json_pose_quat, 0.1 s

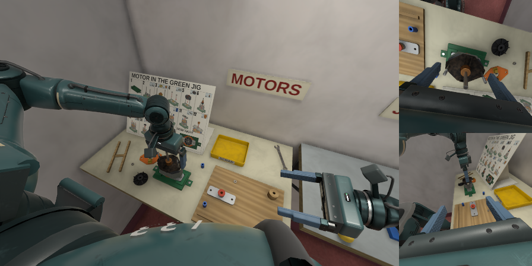R 340 -85 199, 1 95 -31, 100 -1 0, 92. L 356 267 111, -1 0 -100, 1 100 0, 110. Base. Head 24 44. Camera 104 34 554, 66 29 -69, 41 -91 0
{"right": {"position": [0.340, -0.085, 0.199], "rotation": [0.415, -0.575, -0.569, -0.416], "gripper": 0.092}, "left": {"position": [0.356, 0.267, 0.111], "rotation": [0.006, -0.003, -1.000, 0.002], "gripper": 0.110}, "base": [0.000, 0.000, 0.000], "head": [0.421, 0.768]}

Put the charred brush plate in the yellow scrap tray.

{"left": {"position": [0.356, 0.267, 0.106]}, "head": [0.420, 0.766]}
